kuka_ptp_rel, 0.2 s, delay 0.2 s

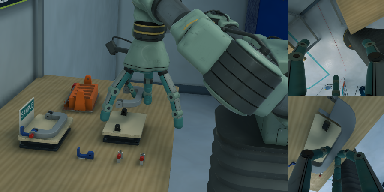R joints 106 67 -105 102 -118 108 0, 451 -405 136, -2 0 -100, -100 0 2, 14, tips 0 -24 146, 6 9 142, -6 9 141. L joints 127 58 -95 113 -111 136 -82, 380 305 325, 0 0 -100, 0 -100 0, 142, tips 0 82 147, 71 -41 147, -71 -41 147. Torso joints 364. Base. Camera 303 1214 647, 8 -95 -30, -99 -11 6

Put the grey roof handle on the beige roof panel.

R: PTP_REL {A1 -0.08, A2 -0.06, A3 -0.02, A4 -0.23, A5 0.05, A6 -0.07, A7 -0.14}
R: GRIP(0.0)
L: PTP_REL {A1 -0.08, A2 -0.15, A3 -0.01, A4 -0.13, A5 -0.01, A6 -0.04, A7 0.03}
SET_base({forward -1.2, left 13.4, turn_left -0.09})
